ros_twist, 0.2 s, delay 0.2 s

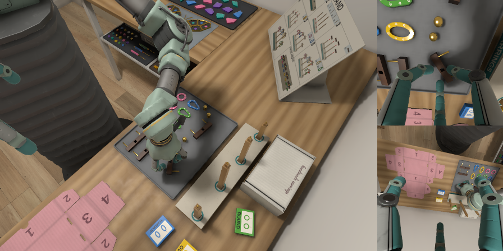R 452 23 436, 0 0 -100, 0 100 0, 142, tips 0 -82 147, 71 41 147, -71 41 147. L 463 250 35, -1 0 -100, 56 83 0, 31, tips 0 24 147, 20 -12 146, -20 -12 147. Base. Camera 742 191 690, -46 23 -86, 50 87 -3

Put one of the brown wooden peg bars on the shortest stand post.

right_twist: {linear: {x: 0.000, y: 0.000, z: 0.000}, angular: {x: 0.00, y: 0.00, z: 0.00}}
right_gripper: {position: 0.142}
right_thumb: {thumb_x: 0.000, thumb_y: 0.000, thumb_z: 0.000}
right_index: {index_x: 0.000, index_y: 0.000, index_z: 0.000}
right_middle: {middle_x: 0.000, middle_y: 0.000, middle_z: 0.000}
left_twist: {linear: {x: 0.002, y: 0.003, z: -0.017}, angular: {x: 0.00, y: 0.00, z: 0.00}}
left_gripper: {position: 0.031}
left_thumb: {thumb_x: 0.000, thumb_y: 0.000, thumb_z: 0.000}
left_index: {index_x: 0.000, index_y: 0.000, index_z: 0.000}
left_middle: {middle_x: 0.000, middle_y: 0.000, middle_z: 0.000}
cmd_vel: {linear: {x: 0.000, y: 0.000}, angular: {z: 0.00}}
